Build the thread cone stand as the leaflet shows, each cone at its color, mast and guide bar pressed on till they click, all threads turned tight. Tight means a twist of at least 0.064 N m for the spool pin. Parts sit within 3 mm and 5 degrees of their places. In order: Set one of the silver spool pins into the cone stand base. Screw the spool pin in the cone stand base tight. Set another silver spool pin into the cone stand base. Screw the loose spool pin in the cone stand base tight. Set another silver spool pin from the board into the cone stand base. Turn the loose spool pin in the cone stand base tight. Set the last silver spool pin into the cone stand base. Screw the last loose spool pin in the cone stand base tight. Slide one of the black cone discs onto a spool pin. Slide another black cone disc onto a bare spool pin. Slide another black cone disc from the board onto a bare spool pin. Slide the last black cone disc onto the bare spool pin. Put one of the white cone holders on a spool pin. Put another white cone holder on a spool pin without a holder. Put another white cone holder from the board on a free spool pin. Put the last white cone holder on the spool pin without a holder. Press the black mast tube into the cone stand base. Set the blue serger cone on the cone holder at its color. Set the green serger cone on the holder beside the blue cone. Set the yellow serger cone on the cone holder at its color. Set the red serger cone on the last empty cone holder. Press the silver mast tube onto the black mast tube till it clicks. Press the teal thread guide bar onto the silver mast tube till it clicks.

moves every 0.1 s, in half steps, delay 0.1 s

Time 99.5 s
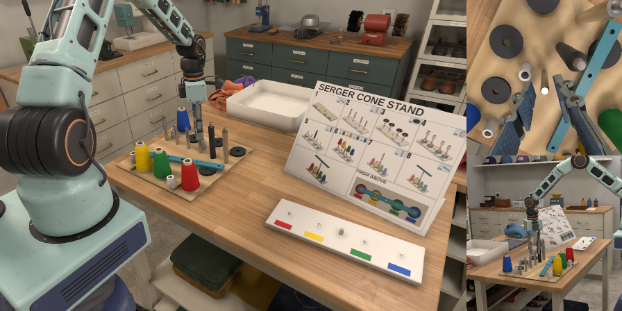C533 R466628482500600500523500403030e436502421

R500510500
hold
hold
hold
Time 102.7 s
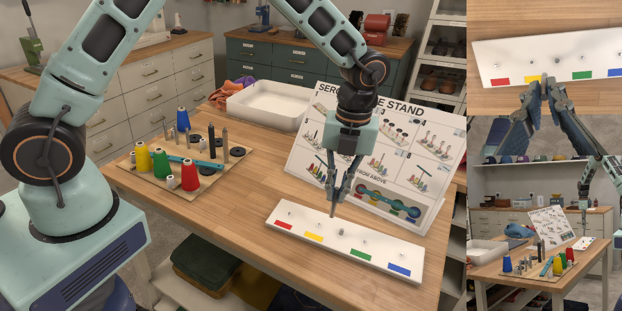C533 R554614383499600500594501465011e485495371

R612514445500398497500
R605520453500398497500
R597528459500400497500
R567534475500418497500
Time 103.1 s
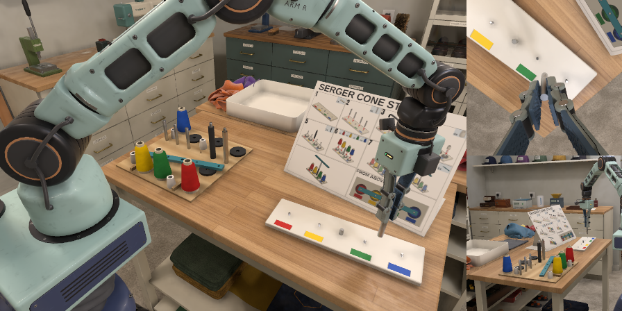C533 R580618369499600500588501548011e502511360

R537534489500438497500
R514520499500466497500
hold
R498500501500498500500
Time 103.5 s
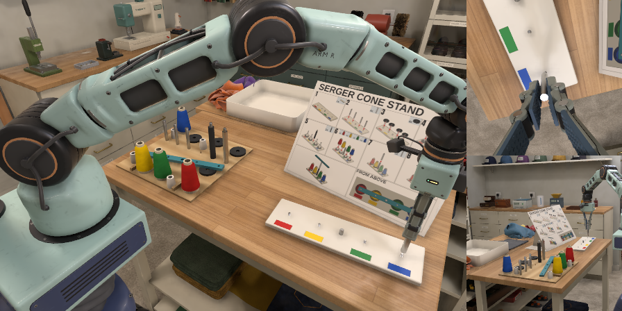C533 R590624365500600500557500582011e508523355

hold
R500500500
hold
R500504500
R501508502
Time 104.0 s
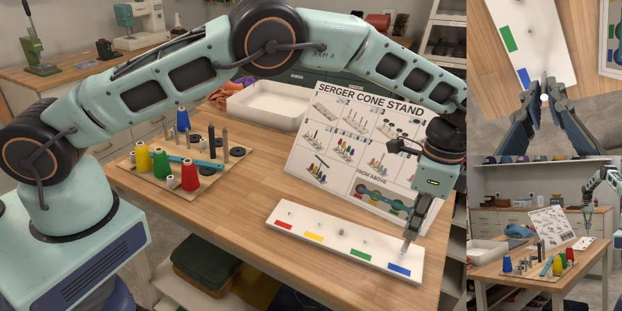C533 R590624365500600500556500583011e508523355

R501512502
R500510500
R500510500
R500510500
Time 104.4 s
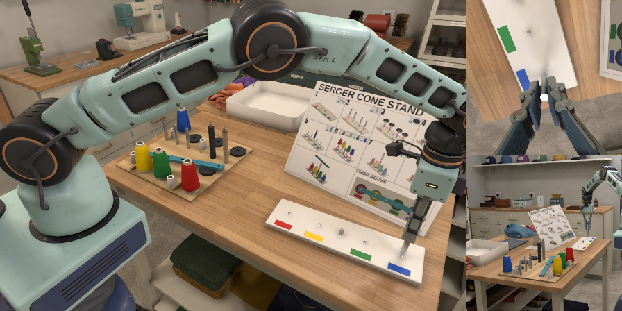C533 R590626365500600500556500583011e509524355

hold
R500502500
hold
hold
R500500500500548500500
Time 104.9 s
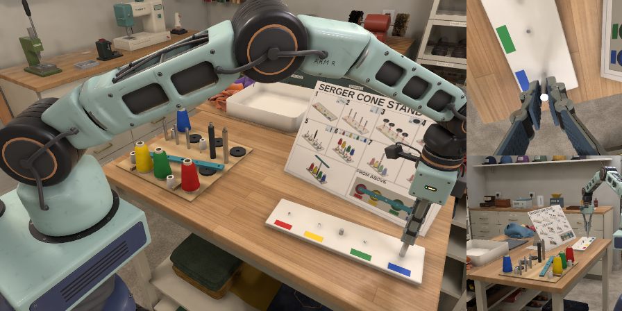C533 R590628365500600500556500583011e509525355

R500502500499596498500
R500502500499616498500
R500502500500616500500
R500502500500616500500
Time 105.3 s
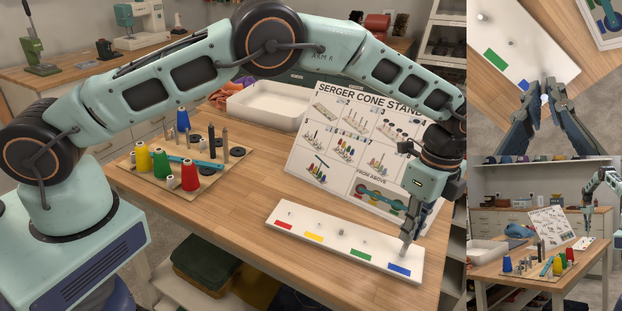C533 R590628365501600500592500540011e509524358

R500502500500616500500
R500502500500614500500
R500502500500614500500
R500502500500616500500
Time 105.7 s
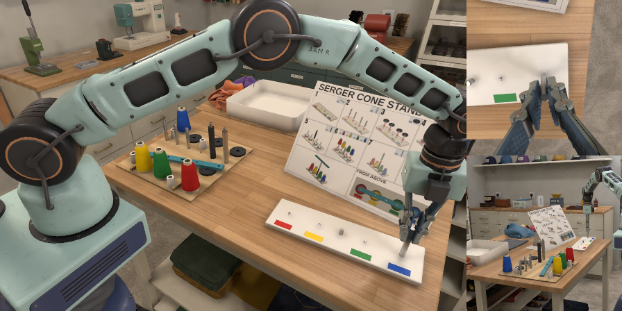C533 R590628365501600500590499457011e508525363

R500502500498616501500
R500502500501618502500
R500502500500614500500
R500502500500614500500e500512528
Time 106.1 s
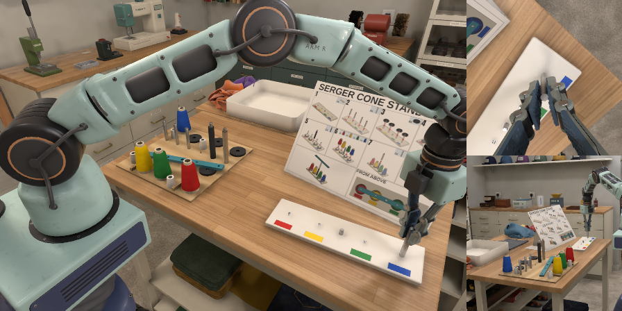C533 R590628365500600500525500403011e508526368

R500502500500616500500
R500502500500614500500
R500502500500616500500
R500502500500616500500
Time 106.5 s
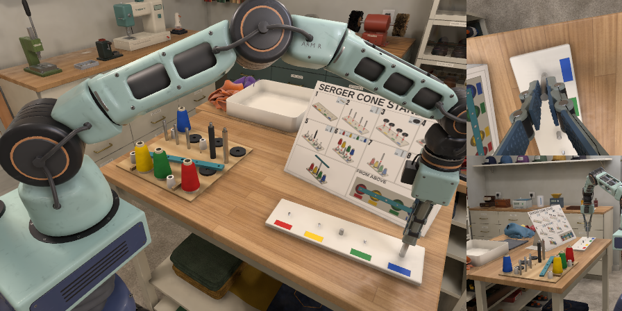C533 R590628365501600500453500412011e508528373

R500502500500616500500
R500502500500616500500
R500502500500616500500
R500502500500616500500
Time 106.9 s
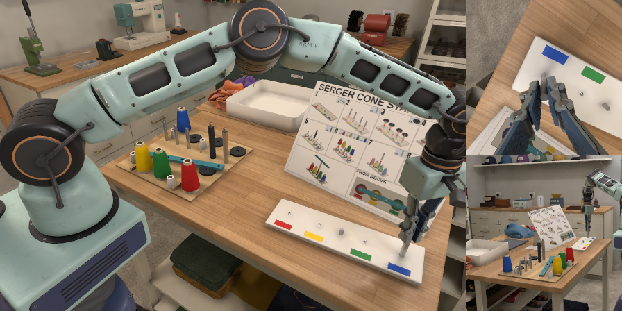C533 R590628365500600500402500479011e507530377

R500502500500610500510
R500502500500570500500
R500502500500520500500
R501502502500458500500
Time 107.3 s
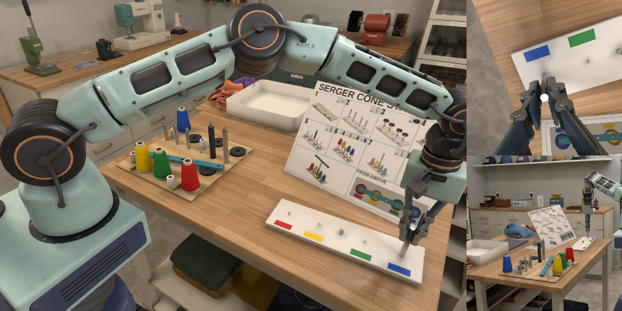C533 R590628365500600500419500558011e507532380

R503502500498410501500
R502498499500390500500e503494488
R500498500500384500500
R500500500500382500500
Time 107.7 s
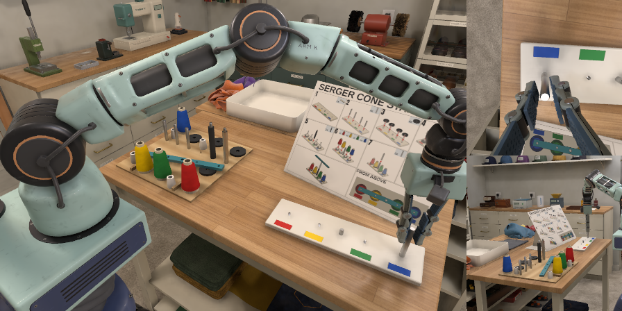C533 R590628365500600499402500520021e508531378

R500500500500384500500
R500500500500386500500
R500500500500386500500
R501500502500386500500
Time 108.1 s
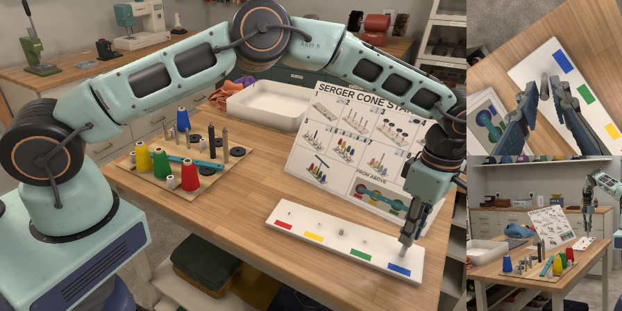C533 R590628365500600499428500430021e508528374

R500498500500384500500
R498500501500384500500
R500500500500386500500
R500500500500384500500
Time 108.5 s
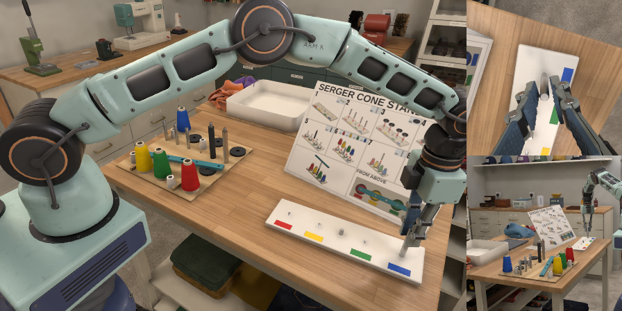C533 R590628365501600500505500400021e508526369

R500500500500384500500
R500500500500386500500
R500500500500384500500
R499500498500384500500e502498483
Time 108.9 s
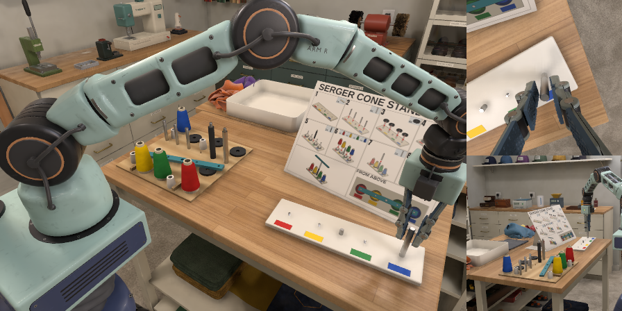C533 R590628366501600500579499439021e508525364

R500500500500384500500
R500500500500386500500
R500500500500386500500
R500500500500386500500
